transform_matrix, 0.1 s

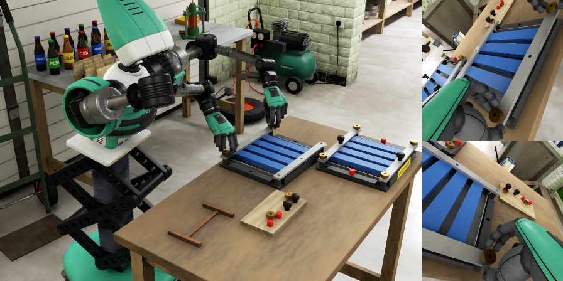R 440 41 64, 0 0 -100, 91 -42 0, 29, tips 15 25 124, 24 69 125, 6 69 125, -10 40 64, -22 40 58. L 501 319 63, 0 1 -100, -71 71 1, 29, tips 15 -25 124, 24 -69 126, 7 -69 125, -10 -40 66, -21 -39 59. Base. Camera 1132 -1456 940, -40 80 -45, 90 44 0
right matrix: 0.419 0.908 -0.002 0.440 0.908 -0.419 -0.001 0.041 -0.001 -0.001 -1.000 0.064; gripper: 0.029; thumb: 0.015 0.025 0.124; index: 0.024 0.069 0.125; middle: 0.006 0.069 0.125; ring: -0.010 0.040 0.064; little: -0.022 0.040 0.058
left matrix: -0.706 -0.708 -0.005 0.501 -0.708 0.706 0.011 0.319 -0.004 0.011 -1.000 0.063; gripper: 0.029; thumb: 0.015 -0.025 0.124; index: 0.024 -0.069 0.126; middle: 0.007 -0.069 0.125; ring: -0.010 -0.040 0.066; little: -0.021 -0.039 0.059
base: 0.000 0.000 0.000

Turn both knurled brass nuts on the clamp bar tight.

right matrix: 0.020 1.000 -0.003 0.440 1.000 -0.020 0.002 0.040 0.002 -0.003 -1.000 0.063; gripper: 0.030; thumb: 0.015 0.024 0.125; ring: -0.010 0.040 0.066; little: -0.021 0.040 0.059
left matrix: -0.359 -0.933 -0.010 0.501 -0.933 0.359 0.008 0.318 -0.004 0.012 -1.000 0.062; index: 0.024 -0.068 0.126; ring: -0.010 -0.041 0.066; little: -0.021 -0.039 0.060
